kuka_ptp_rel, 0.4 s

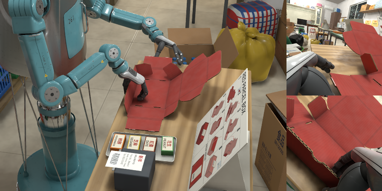R joints 14 14 -46 115 -6 -86 42, 381 -62 18, -8 0 -100, 99 10 -8, 30, tips 15 23 124, 21 67 125, 4 69 125. L joints 6 34 -9 82 100 -41 -19, 470 240 21, 6 -80 -60, -99 0 -11, 96, tips 15 12 123, 21 -105 125, 4 -106 125. Torso joints 327. Base. Camera 711 -1530 1020, -16 82 -55, 98 19 0

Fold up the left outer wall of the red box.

R: PTP_REL {A1 0.01, A2 -0.04, A3 0.00, A4 0.06, A5 0.00, A6 -0.11, A7 -0.02}
R: GRIP(32.9)
R: SET_index({index_x 1.0, index_y 2.4, index_z 1.1})
R: SET_middle({middle_x -1.1, middle_y 1.5, middle_z 0.4})
L: PTP_REL {A1 1.30, A2 -0.07, A3 -0.28, A4 0.32, A5 -0.09, A6 0.00, A7 2.17}
L: SET_thumb({thumb_x 0.4, thumb_y 1.1, thumb_z -0.7})
